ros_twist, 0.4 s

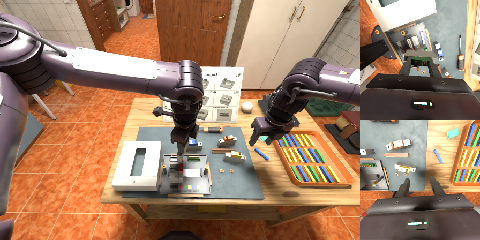R 458 -300 174, 0 0 -100, 10 -100 0, 54. L 439 -11 184, 1 0 -100, 93 -38 1, 42. Base. Camera 136 -1 651, 67 1 -74, 1 -100 0

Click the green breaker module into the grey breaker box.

right_twist: {linear: {x: 0.000, y: 0.000, z: 0.000}, angular: {x: 0.00, y: 0.00, z: -0.51}}
right_gripper: {position: 0.054}
left_twist: {linear: {x: -0.077, y: -0.043, z: -0.071}, angular: {x: 0.01, y: 0.01, z: 0.83}}
left_gripper: {position: 0.032}
cmd_vel: {linear: {x: 0.000, y: 0.000}, angular: {z: 0.000}}
